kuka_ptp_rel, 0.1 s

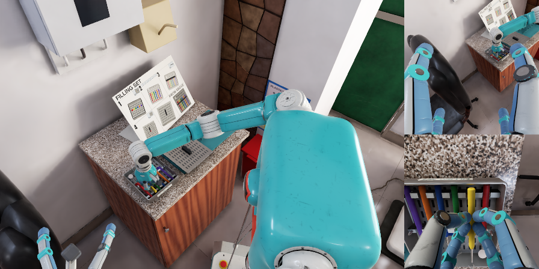R joints 59 16 -49 57 52 -90 30, 542 -122 808, 0 -2 -100, 98 22 -1, 7, tips 0 -10 121, 11 0 122, 0 11 122, -11 0 122. L joints 47 78 5 102 -64 82 -78, 441 329 1300, 47 -71 -52, -62 -69 38, 126, tips 0 73 123, 73 0 123, 0 -73 123, -73 0 123. Torso joints 470. Base. Camera 202 442 1792, 13 -66 -74, -98 -21 1

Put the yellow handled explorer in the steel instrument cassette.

R: PTP_REL {A1 1.45, A2 -1.98, A3 -0.86, A4 -4.48, A5 -0.25, A6 -0.22, A7 -1.16}
R: GRIP(0.0)
L: PTP_REL {A1 -0.07, A2 0.01, A3 0.06, A4 -0.02, A5 0.02, A6 0.01, A7 -0.04}
